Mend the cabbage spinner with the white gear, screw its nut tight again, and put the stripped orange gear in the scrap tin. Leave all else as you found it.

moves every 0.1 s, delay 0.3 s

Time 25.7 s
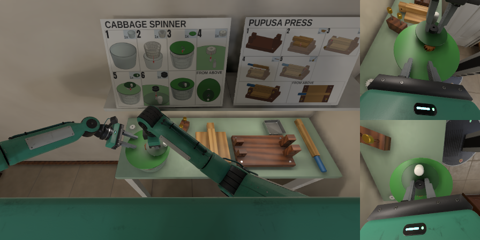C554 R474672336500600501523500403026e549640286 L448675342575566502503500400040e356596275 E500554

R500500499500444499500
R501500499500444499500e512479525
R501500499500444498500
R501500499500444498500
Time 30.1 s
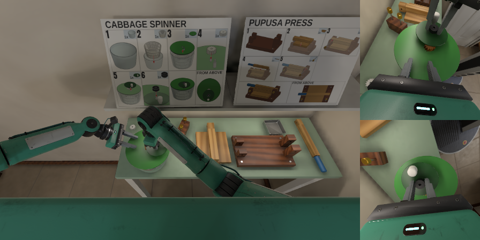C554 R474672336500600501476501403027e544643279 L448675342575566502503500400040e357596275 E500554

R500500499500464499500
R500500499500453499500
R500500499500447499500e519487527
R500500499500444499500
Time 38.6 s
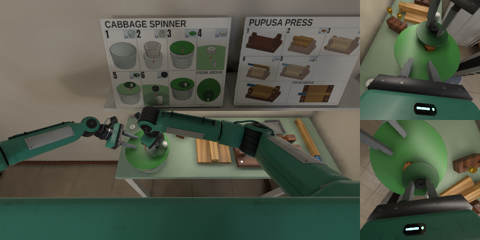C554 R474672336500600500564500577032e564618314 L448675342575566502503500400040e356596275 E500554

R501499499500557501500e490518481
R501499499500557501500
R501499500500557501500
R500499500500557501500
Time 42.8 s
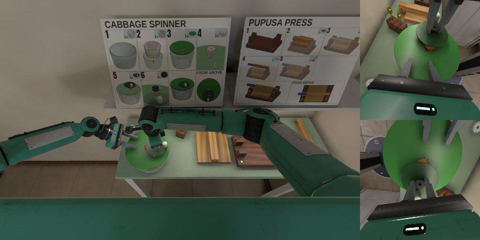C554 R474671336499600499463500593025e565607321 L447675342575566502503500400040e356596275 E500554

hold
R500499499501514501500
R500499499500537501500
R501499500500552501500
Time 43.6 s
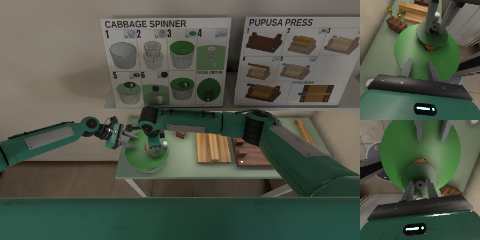C554 R474672336500600500492500600032e565611319 L448675342575566502503500400040e356596275 E500554

R500499500500557501500e494519484
R501500500500557501500
R501500500500557501500
R501499500500557501500
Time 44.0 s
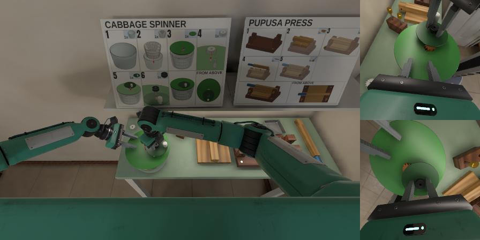C554 R474672336500600500571500570032e564620312 L448675342575566502503500400040e356596275 E500554

R501499499500557501500e489517481
R501499499500556501500
R500499500500556501500
R500499500500557501500
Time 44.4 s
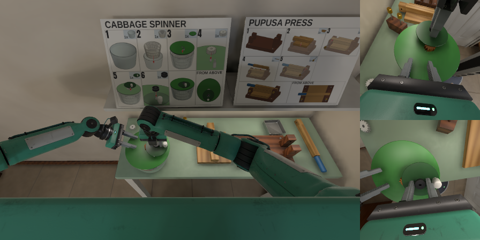C554 R474672336500600500599500490032e560629303 L448675342575566502503500400040e356596275 E500554

R501500499500557501500e482515476
R501499499500556501500
R501499500500556500500
R501500500500544500500e483507481
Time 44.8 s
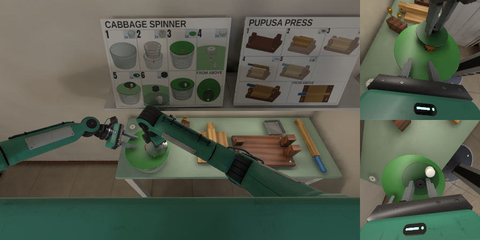C554 R474672336500600500556500417032e554636293 L448675342575566502503500400040e356596275 E500554

R501500500501521500500
R501499500
hold
hold
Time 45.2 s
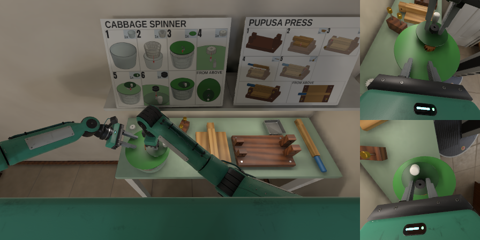C554 R474672336500600500481500402032e546642282 L448675342575566502503500400040e357596275 E500554

R501499499500499500468
hold
R501500500
hold
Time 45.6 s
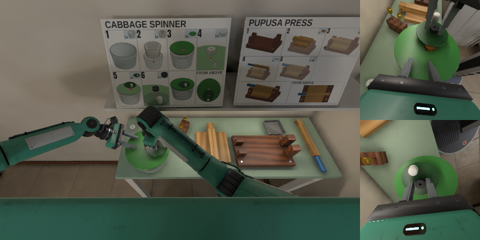C554 R474672336500600501476501403032e545642282 L448675342575566502503500400040e356596275 E500554

R501500500500491500500
R500500500500473500500
R500500500500458499500
R500500499501449499500e519487527
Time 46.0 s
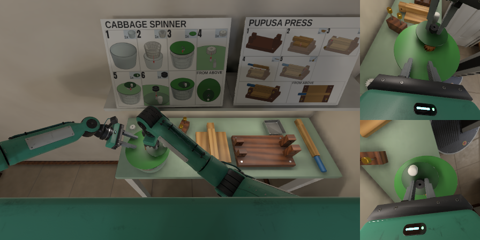C554 R474672336500600500479500402025e546642282 L448675342575566502503500400040e356596275 E500554

R500500499501445499500
R500500499500444498500
R500500499501444498500
R500501499501444499500e514481526
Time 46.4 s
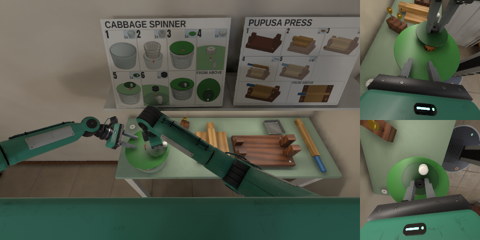C554 R474672336500600501544501410025e552638290 L448675342575566502503500400040e356596275 E500554

R500501499501443499500
R501501499501444499500
R501501499501444499500
R501501499501443498500
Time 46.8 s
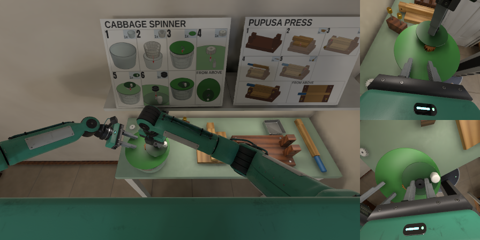C554 R474671336500600500597500474025e558630301 L447675342575566502503500400040e356596275 E500554

R501501499501444498500
R501502499501444498500
R501502499501444498500e503477518
R501502499501444498500
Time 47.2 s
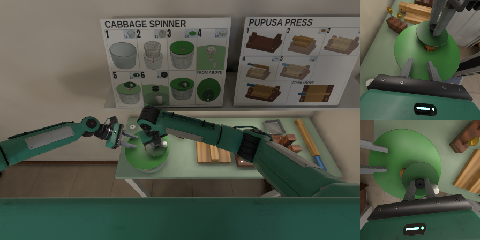C554 R474671336500600500582500557025e563622310 L447675342575566502503500400040e356596275 E500554

R501502499501444498500
R501502499501444498500
R501502499501452499500
R501502499501467499500
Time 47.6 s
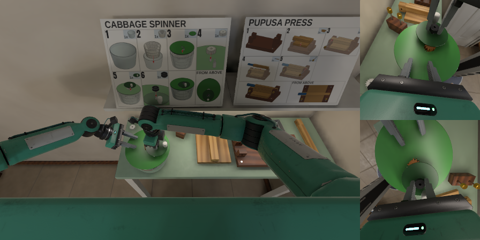C554 R474671336499600500510500599025e565612318 L447675342575566502503500400040e356596275 E500554

R501502499501482499510
R501502499501493499507
R501501499501498500500
hold
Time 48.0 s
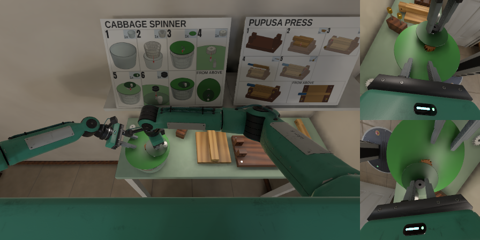C554 R474671336500600499451500587027e565606322 L448675342575566502503500400040e356596275 E500554

R501499499501513500500
R500499500500537500500
R500499500500552501500e498515490
R500499499500556501500
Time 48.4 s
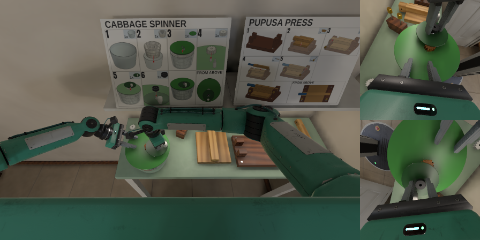C554 R474672336500600500450500586032e565605322 L448675342575566502503500400040e356596275 E500554

R501499499500557501500
R501499499500557501500
R500499500500557501500e495519486
R500499500500557501500
